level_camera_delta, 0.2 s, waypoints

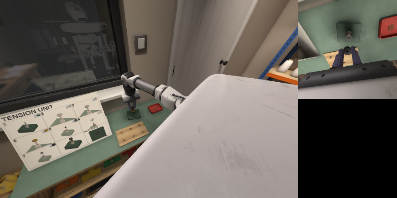R -117 485 514, 0 100 -1, 88 1 47, 24. Base. Camera 610, 0 62 78, 100 0 0

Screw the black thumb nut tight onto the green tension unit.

R497491529501493500494 B500500500
